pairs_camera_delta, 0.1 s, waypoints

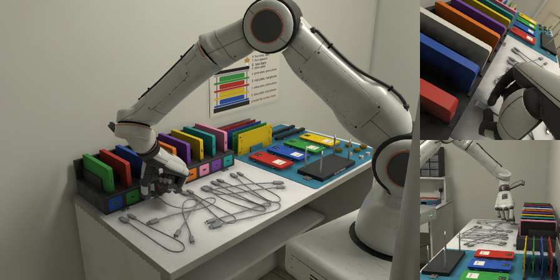R -153 170 1164, -19 90 38, 72 -13 68, 1, tips 26 50 156, 27 80 155, 9 65 88, -14 62 79, -32 60 72. Base. Camera 572, -2 -94 -34

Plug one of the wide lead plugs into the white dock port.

position x=+0 y=-4 z=-2 rotation rx=-1.4 ry=-2.7 rz=+3.1 grip=-1 thumb thumb_x=+3 thumb_y=+21 thumb_z=-12 index index_x=+3 index_y=-17 index_z=-10 middle middle_x=+0 middle_y=+0 middle_z=-1 ring ring_x=+0 ring_y=+0 ring_z=+1 little little_x=+1 little_y=+0 little_z=+0 | base forward=+1 left=-1 turn_left=+0.0
